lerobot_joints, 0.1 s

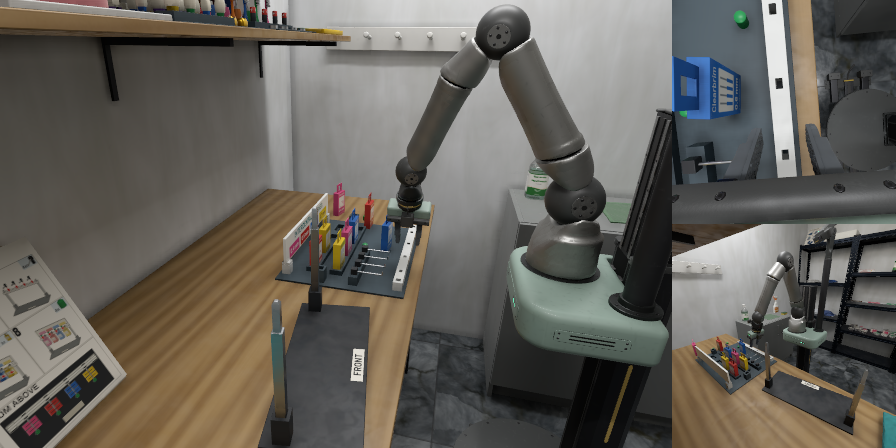R joints -8 26 -21 133 -22 21 99, 398 -134 71, 0 -29 -96, -100 0 0, 44. Torso joints 519. Base. Camera 306 994 573, 24 -89 -38, -96 -26 1
{"j1.pos": -8.1, "j2.pos": 25.6, "j3.pos": -21.3, "j4.pos": 132.9, "j5.pos": -21.7, "j6.pos": 21.0, "j7.pos": 99.2, "grip.pos": 40, "t1.pos": 519.3, "forward.pos": 0.0, "left.pos": 0.0, "turn_left.pos": 0.0}

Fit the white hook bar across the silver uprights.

{"j1.pos": -8.2, "j2.pos": 26.0, "j3.pos": -21.4, "j4.pos": 132.9, "j5.pos": -21.7, "j6.pos": 20.7, "j7.pos": 99.4, "grip.pos": 40, "t1.pos": 519.2, "forward.pos": 0.0, "left.pos": 0.1, "turn_left.pos": 0.0}
